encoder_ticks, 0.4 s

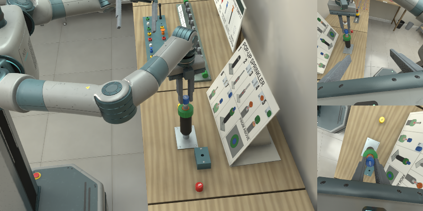R joints 100 31 -93 84 -82 93 -49, 683 -185 207, 0 0 -100, 98 21 0, 26. L joints 67 38 -33 108 -66 88 -5, 536 94 351, -11 -81 -58, -95 -9 31, 128. Torso joints 716. Camera 522 -1356 1258, 4 74 -67, 99 -10 -5
3185,2402,990,3003,1114,3106,1487,26,2808,2479,1674,3279,1294,3049,1990,128,716

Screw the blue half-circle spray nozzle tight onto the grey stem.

3167,2404,985,3010,1100,3088,1490,18,2808,2479,1674,3279,1294,3049,1990,128,716
